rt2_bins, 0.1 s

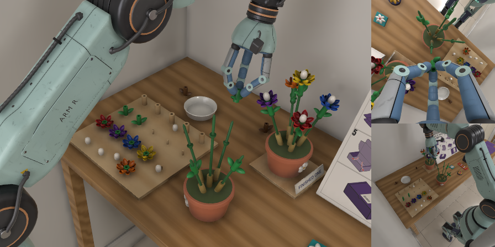R 512 -45 1062, -35 -4 -94, -12 99 0, 7, tips 0 -12 145, 11 6 146, -9 5 146. Base. Camera -164 -546 1658, 55 54 -64, 71 -71 2

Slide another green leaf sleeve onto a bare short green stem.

0 128 127 128 128 128 128 255 128 128 128 128 128 128 128 128 128 128 128 128
